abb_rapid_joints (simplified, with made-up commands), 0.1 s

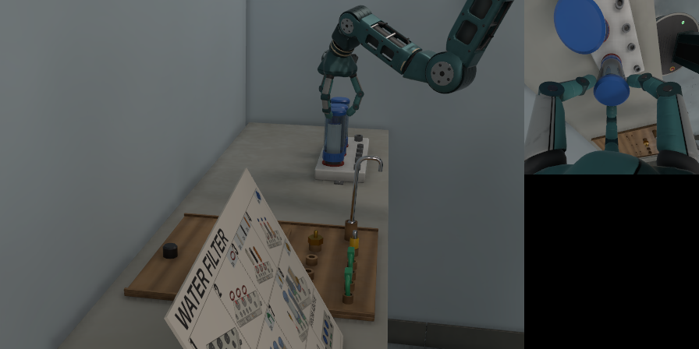R joints 15 16 102 -16 -81 -159, 498 -139 174, 0 0 -100, -78 62 0, 54, tips 0 -35 152, 30 18 152, -31 18 152. Torso joints 819. Base. Camera -17 1489 554, 38 -87 -31, -91 -41 1
MoveAbsJ [14.6,16.0,101.7,-15.6,-80.7,-158.6], v10, fine, tool0;
g_MoveTo 53.7;
Set_thumb [0.0,-35.0,152.0];
Set_index [30.4,17.5,152.1];
Set_middle [-30.6,17.7,152.3];
Set_torso [818.7];
Set_base [0.0,0.0,0.0];

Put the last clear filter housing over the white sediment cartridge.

MoveAbsJ [14.0,16.3,101.2,-17.9,-81.4,-155.3], v100, fine, tool0;
g_MoveTo 36.8;
Set_thumb [0.0,-28.8,150.5];
Set_index [21.0,12.1,149.1];
Set_middle [-20.2,11.2,149.4];
Set_base [-0.1,0.0,0.0];
